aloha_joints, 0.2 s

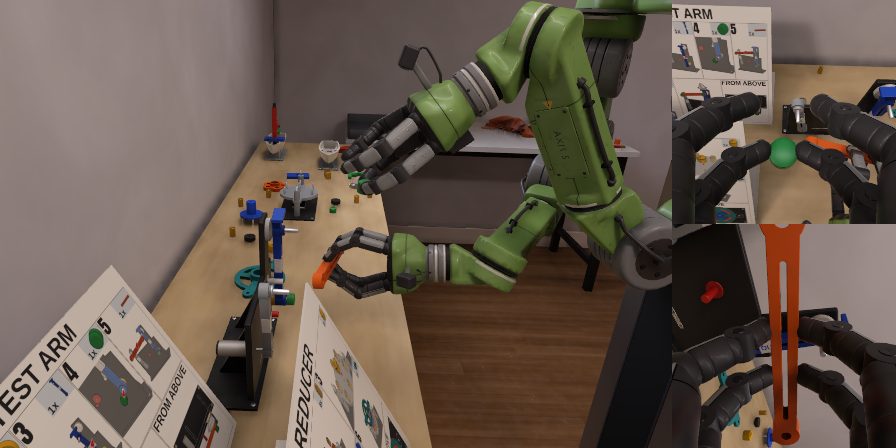R joints -54 -20 81 25 75 74 -103, 568 90 997, 98 -17 -12, 10 -13 99, 12, tips 18 -13 146, 18 15 146, -18 14 146, -18 -14 145. L joints 4 -30 92 90 140 123 -134, 539 217 1194, 79 1 -62, 1 -100 0, 33, tips 18 25 147, 18 -24 147, -18 -16 145, -18 16 145. Torso joints 710. Base. Camera 565 817 1375, 0 -92 -39, -100 -2 3
[0.066, -0.529, 1.599, 1.564, 2.445, 2.143, -2.345, 0.26, 0.018, 0.025, 0.147, 0.018, -0.024, 0.147, -0.018, -0.016, 0.145, -0.018, 0.016, 0.145, -0.939, -0.354, 1.409, 0.443, 1.302, 1.299, -1.798, 0.10, 0.018, -0.013, 0.146, 0.018, 0.015, 0.146, -0.018, 0.014, 0.146, -0.018, -0.014, 0.145, 0.710, 0.000, 0.000, 0.000]

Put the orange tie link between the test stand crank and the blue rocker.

[0.066, -0.529, 1.598, 1.563, 2.445, 2.143, -2.345, 0.26, 0.018, 0.024, 0.147, 0.018, -0.024, 0.147, -0.018, 0.001, 0.138, -0.018, -0.001, 0.139, -0.901, -0.385, 1.409, 0.442, 1.218, 1.092, -1.862, 0.00, 0.018, 0.001, 0.138, 0.018, -0.007, 0.135, -0.018, -0.007, 0.136, -0.018, 0.007, 0.135, 0.710, 0.000, 0.000, 0.000]
